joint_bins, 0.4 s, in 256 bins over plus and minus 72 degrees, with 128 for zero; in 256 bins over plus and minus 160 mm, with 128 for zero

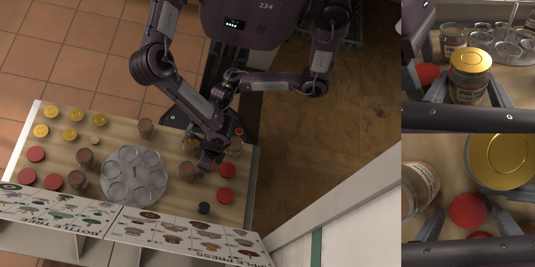R joints 88 3 -130 86 -50 0 -80, 415 -9 910, 0 0 -100, -96 26 0, 74. L joints 9 17 -95 88 65 -20 -158, 361 -74 927, 88 -33 -34, -35 -94 0, 57. Torso joints 902. Base. Camera 953 -112 2227, -44 4 -90, -17 98 13

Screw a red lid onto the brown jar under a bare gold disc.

126 128 129 126 127 128 127 105 128 128 128 128 128 128 128 102 128 128 128 128
